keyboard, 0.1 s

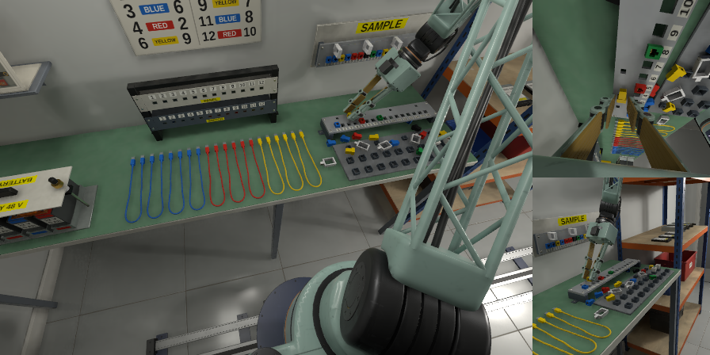R 346 658 744, -56 82 -12, 22 0 -98, 31. Base. Camera 1579, 0 84 55, 100 0 0

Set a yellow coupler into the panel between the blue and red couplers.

> d2 r7 i1 l2
